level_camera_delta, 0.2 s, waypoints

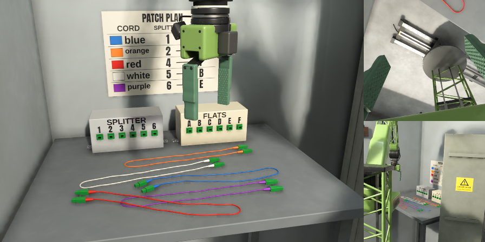R 47 159 561, 0 100 0, 57 0 82, 104. Base. Camera 444, 0 32 95, 100 1 0

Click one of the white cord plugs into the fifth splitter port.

R501500500500500500500 B526525446
